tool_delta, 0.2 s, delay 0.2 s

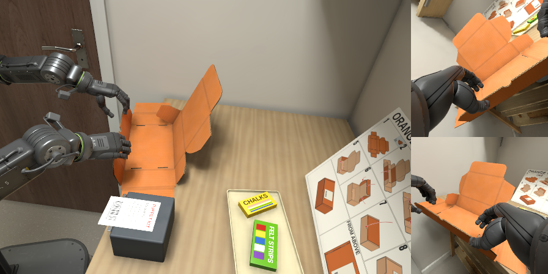R -206 498 587, -4 81 59, 93 -18 31, 30, tips 12 18 104, 18 61 106, 4 60 106, -11 61 102, -23 63 92. L -235 501 762, 30 95 3, -93 31 -18, 30, tips 12 -18 104, 18 -60 105, 3 -60 105, -11 -61 102, -23 -63 91. Base. Camera 1442, 4 60 80, 100 -7 0

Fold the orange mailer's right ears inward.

R472496526500507503501t500500500i500500499r500500500l500500500 L500499536500500500499t500500500i500500499m500500500r500500500l500500500 B500500500
